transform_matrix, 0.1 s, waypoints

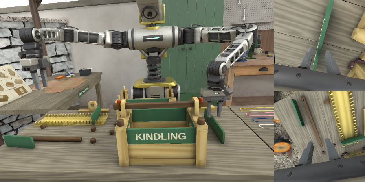R 471 -490 256, 0 0 -100, -99 14 0, 33. L 425 259 77, 0 0 -100, 1 -100 0, 32. Base. Camera 1173 2 433, -95 -10 -30, -9 99 -7
right matrix: -0.143 -0.990 0.002 0.471 -0.990 0.143 0.000 -0.490 0.000 -0.002 -1.000 0.256; gripper: 0.033
left matrix: 1.000 0.014 -0.001 0.425 0.014 -1.000 0.003 0.259 -0.001 -0.003 -1.000 0.077; gripper: 0.032
base: 0.000 0.000 0.000

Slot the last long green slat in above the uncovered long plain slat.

right matrix: -0.142 -0.990 0.000 0.471 -0.990 0.142 0.003 -0.489 -0.003 0.001 -1.000 0.256
left matrix: 1.000 0.015 0.002 0.425 0.015 -1.000 -0.001 0.260 0.002 0.001 -1.000 0.056
base: 0.000 0.000 -0.001
